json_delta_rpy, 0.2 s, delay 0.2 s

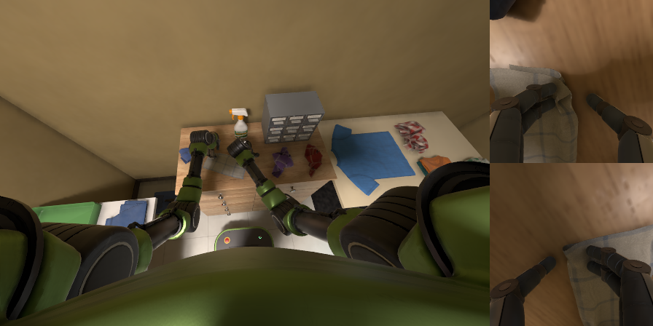R 545 -37 180, 0 0 -100, -88 47 1, 41, tips 0 -30 146, 12 28 147, -12 28 146. L 609 130 181, -1 0 -100, 90 -44 -1, 40, tips 0 29 146, 12 -28 146, -12 -28 146. Base. Camera 97 -4 1015, 45 -4 -89, -8 -100 0

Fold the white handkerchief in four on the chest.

{"right": {"position": {"x": -2.0, "y": -1.5, "z": 15.2}, "rotation": {"roll": 0.0, "pitch": 0.0, "yaw": -1.0}}, "left": {"position": {"x": -2.0, "y": -0.6, "z": 15.1}, "rotation": {"roll": 0.0, "pitch": 0.0, "yaw": -2.1}}}
